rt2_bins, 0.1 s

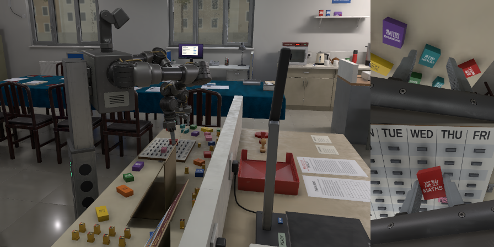R 371 -76 73, 11 -5 -99, -38 -93 1, 37. L 559 211 74, 12 13 -98, -75 66 0, 54. Base. Camera -298 -1717 678, 40 88 -28, 91 -41 0

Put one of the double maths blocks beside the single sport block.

0 129 131 127 128 128 117 189 132 133 126 128 127 123 129 128 128 128
